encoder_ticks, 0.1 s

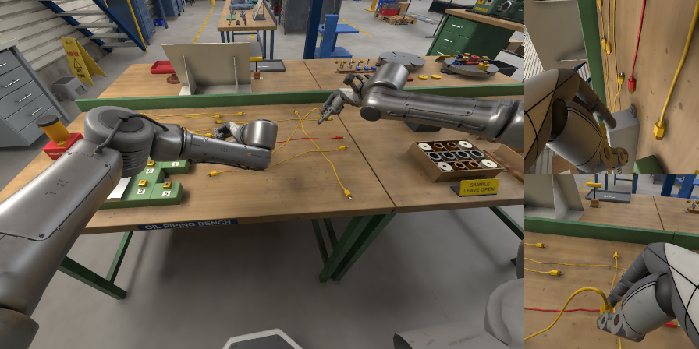R joints 65 76 -69 103 65 -39 79, 746 -319 155, 12 50 -86, 97 -24 0, 2, tips 16 38 135, 17 63 136, 7 49 67, -11 47 60. L joints 87 15 -102 75 40 -102 60, 743 66 76, 7 85 -51, -100 8 0, 16, tips 15 -28 135, 16 -73 135, 7 -47 80, -11 -44 72. Torso joints 690. Base. Head -9 46. Camera 136 -15 540, 68 -10 -72, -15 -99 0
2789,2907,1262,3223,2790,1610,2950,2,16,38,135,17,63,136,7,49,67,-11,47,60,3036,2223,889,2907,2505,891,2726,16,15,-28,135,16,-73,135,7,-47,80,-11,-44,72,690,0,0,2048,1949,2570

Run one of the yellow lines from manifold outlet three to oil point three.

2789,2907,1262,3223,2790,1609,2950,0,18,57,129,21,44,129,7,49,68,-11,46,60,3019,2213,883,2885,2500,894,2733,7,16,-34,133,17,-71,135,7,-47,81,-11,-44,71,690,0,0,2048,1949,2570
